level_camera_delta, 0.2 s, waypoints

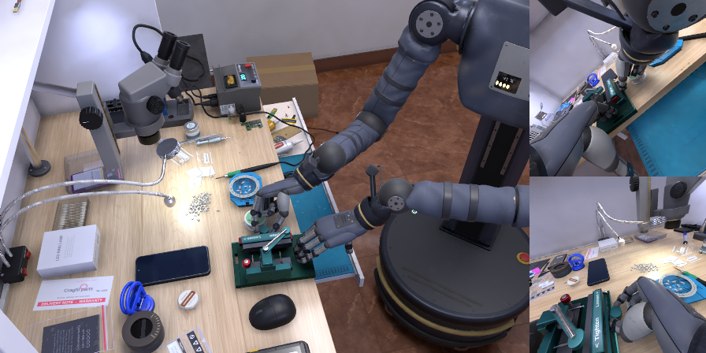R -48 886 698, -27 69 -67, -93 0 38, 8, tips 11 32 124, 16 65 126, 6 45 63, -10 43 56, -22 42 51. L 85 906 650, -18 98 -2, 98 18 8, 96, tips 15 12 123, 21 -106 124, 4 -108 125, -13 -107 122, -28 -104 102. Camera 923, -4 71 70, 100 5 0

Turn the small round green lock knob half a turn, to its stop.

R496504501500492499502t499499499i500503499m500500500r500500500l500500500 L506524500502500489493t500500500i500500500m502528503
